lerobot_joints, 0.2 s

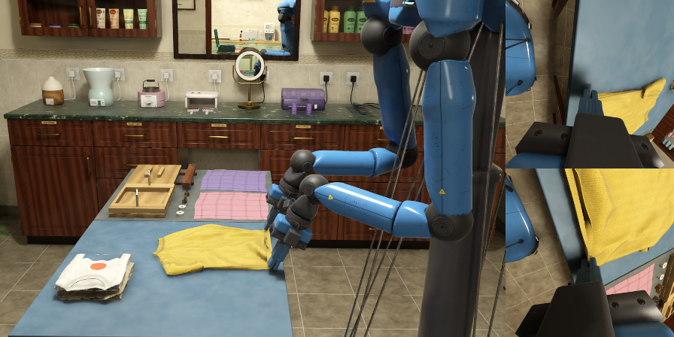R joints -14 -23 117 -6 -70 -75, 382 -166 26, 42 0 -91, 91 0 42, 3. L joints -36 -16 112 -15 -76 127, 382 66 26, 42 0 -91, 91 0 42, 2. Torso joints 725. Base. Camera 473 1234 644, -3 -95 -30, -100 2 2
{"right_j1.pos": -13.8, "right_j2.pos": -22.6, "right_j3.pos": 117.2, "right_j4.pos": -6.4, "right_j5.pos": -70.5, "right_j6.pos": -75.3, "right_grip.pos": 3, "left_j1.pos": -35.8, "left_j2.pos": -16.0, "left_j3.pos": 112.3, "left_j4.pos": -14.8, "left_j5.pos": -76.0, "left_j6.pos": 126.6, "left_grip.pos": 2, "t1.pos": 725.4, "forward.pos": 0.0, "left.pos": 0.0, "turn_left.pos": 0.0}

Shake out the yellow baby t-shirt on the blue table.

{"right_j1.pos": -13.1, "right_j2.pos": -22.8, "right_j3.pos": 117.1, "right_j4.pos": -5.6, "right_j5.pos": -69.8, "right_j6.pos": -76.4, "right_grip.pos": 15, "left_j1.pos": -35.8, "left_j2.pos": -15.9, "left_j3.pos": 112.3, "left_j4.pos": -14.8, "left_j5.pos": -76.0, "left_j6.pos": 126.6, "left_grip.pos": 0, "t1.pos": 725.4, "forward.pos": 0.0, "left.pos": 0.0, "turn_left.pos": 0.0}
